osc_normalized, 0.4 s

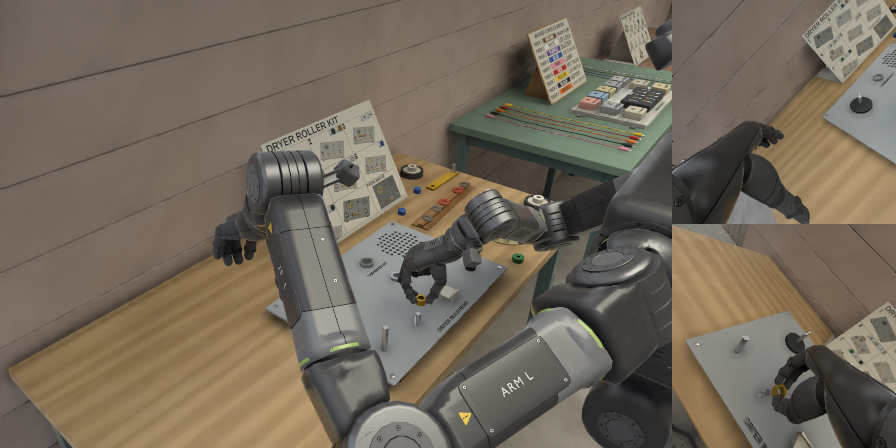R 363 51 93, 0 -1 -100, 92 38 0, 14, tips 15 31 124, 24 59 125, 6 60 126, -10 43 56, -22 42 51. L 438 380 304, 0 0 -100, -97 25 0, 96, tips 15 12 123, 21 -106 124, 4 -106 125, -13 -107 122, -28 -104 102. Base. Camera -49 795 774, 55 -65 -52, -77 -64 -1

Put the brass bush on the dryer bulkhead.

[-0.008, 0.022, -0.063, 0.000, 0.000, 0.000, 0.99, 0.001, -0.023, 0.009, 0.000, 0.008, 0.005, 0.002, 0.009, 0.006, 0.000, 0.000, 0.000, 0.000, 0.000, 0.000, 0.000, -0.002, 0.000, 0.000, 0.000, 0.000, -1.00, 0.000, 0.000, 0.000, 0.000, 0.000, 0.000, 0.000, 0.000, 0.000, 0.000, 0.000, 0.000, 0.000, 0.000, 0.000, 0.000, 0.000, 0.000]
